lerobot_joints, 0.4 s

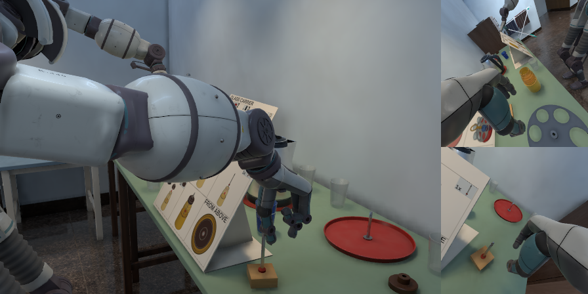R joints 64 82 -62 119 55 -44 35, 601 -408 152, 0 0 -100, 98 22 0, 18, tips 22 31 153, 23 85 155, 8 54 93. L joints 26 102 -30 97 142 -61 -94, 490 594 230, 1 0 -100, -25 97 0, 74, tips 21 -11 153, 30 -105 155, 5 -106 155. Torso joints 497. Base. Camera 274 -1059 534, 27 92 -27, 96 -28 2
{"right_j1.pos": 63.9, "right_j2.pos": 82.4, "right_j3.pos": -62.2, "right_j4.pos": 118.9, "right_j5.pos": 55.1, "right_j6.pos": -43.8, "right_j7.pos": 35.2, "right_grip.pos": 15, "right_thumb_x.pos": 21.5, "right_thumb_y.pos": 30.8, "right_thumb_z.pos": 152.8, "right_index_x.pos": 22.8, "right_index_y.pos": 84.9, "right_index_z.pos": 154.6, "right_middle_x.pos": 8.3, "right_middle_y.pos": 54.1, "right_middle_z.pos": 93.2, "left_j1.pos": 26.2, "left_j2.pos": 102.2, "left_j3.pos": -29.5, "left_j4.pos": 97.0, "left_j5.pos": 141.7, "left_j6.pos": -60.9, "left_j7.pos": -94.0, "left_grip.pos": 62, "left_thumb_x.pos": 21.3, "left_thumb_y.pos": -11.1, "left_thumb_z.pos": 153.2, "left_index_x.pos": 30.2, "left_index_y.pos": -104.9, "left_index_z.pos": 154.8, "left_middle_x.pos": 5.3, "left_middle_y.pos": -105.8, "left_middle_z.pos": 154.6, "t1.pos": 496.9, "forward.pos": 0.0, "left.pos": 0.0, "turn_left.pos": 0.0}

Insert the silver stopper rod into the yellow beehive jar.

{"right_j1.pos": 64.9, "right_j2.pos": 79.6, "right_j3.pos": -65.5, "right_j4.pos": 121.6, "right_j5.pos": 48.0, "right_j6.pos": -46.1, "right_j7.pos": 42.2, "right_grip.pos": 9, "right_thumb_x.pos": 21.6, "right_thumb_y.pos": 36.0, "right_thumb_z.pos": 152.8, "right_index_x.pos": 22.8, "right_index_y.pos": 80.0, "right_index_z.pos": 154.6, "right_middle_x.pos": 8.0, "right_middle_y.pos": 54.1, "right_middle_z.pos": 93.3, "left_j1.pos": 26.2, "left_j2.pos": 102.3, "left_j3.pos": -29.6, "left_j4.pos": 97.0, "left_j5.pos": 141.8, "left_j6.pos": -60.9, "left_j7.pos": -94.0, "left_grip.pos": 62, "left_thumb_x.pos": 21.5, "left_thumb_y.pos": -10.8, "left_thumb_z.pos": 153.2, "left_index_x.pos": 30.2, "left_index_y.pos": -105.1, "left_index_z.pos": 154.9, "left_middle_x.pos": 5.3, "left_middle_y.pos": -105.9, "left_middle_z.pos": 154.6, "t1.pos": 496.9, "forward.pos": -0.1, "left.pos": 0.0, "turn_left.pos": 0.0}
